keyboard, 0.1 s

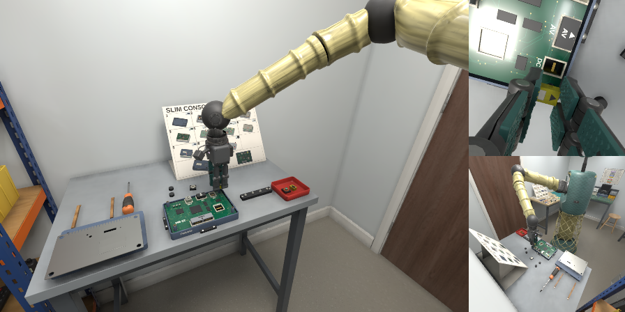R -50 404 617, 1 100 0, -43 0 90, 21. Base. Camera 472, 0 44 90, 100 -1 0

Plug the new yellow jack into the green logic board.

> a5 f3 s2 x21
